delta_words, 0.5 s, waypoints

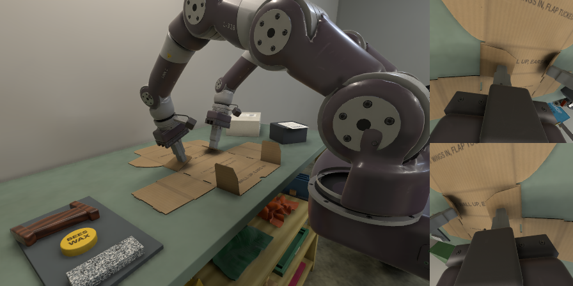R -11 251 788, -23 94 -26, 61 34 71, 0. L -116 252 666, 21 94 26, 61 -34 72, 0. Base. Camera 285, -1 30 96, 100 2 0

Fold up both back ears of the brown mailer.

R right 4 up 5 away 4 tipaway 0 L left 4 up 6 near 5 tipaway 0 B500500500
